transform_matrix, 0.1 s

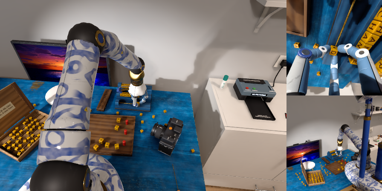R 599 -110 51, 8 -3 -100, 98 -20 8, 18, tips 0 -17 146, 15 9 146, -14 8 147. Base. Camera -78 -167 731, 73 3 -68, 7 -100 3
matrix: 0.205 0.976 0.079 0.599 0.979 -0.203 -0.031 -0.110 -0.014 0.083 -0.996 0.051; gripper: 0.018; thumb: 0.000 -0.017 0.146; index: 0.015 0.009 0.146; middle: -0.014 0.008 0.147
base: 0.000 0.000 0.000

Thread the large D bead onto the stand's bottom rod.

matrix: 0.212 0.974 0.084 0.599 0.977 -0.209 -0.035 -0.106 -0.016 0.090 -0.996 0.049; gripper: 0.004; thumb: 0.000 -0.015 0.145; index: 0.011 0.006 0.144; middle: -0.010 0.006 0.145
